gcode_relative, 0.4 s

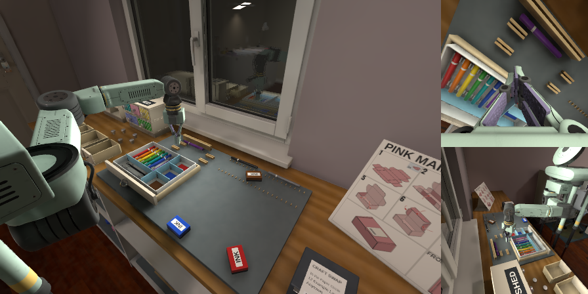R 719 245 94, -1 -1 -100, 63 -77 0, 0. Base. Camera 207 -396 563, 67 51 -54, 61 -79 0

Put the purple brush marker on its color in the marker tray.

G91 G1 X47.3 Y-1.9 Z-3.5 A0.1 B-0.4 C26.7 S0.0
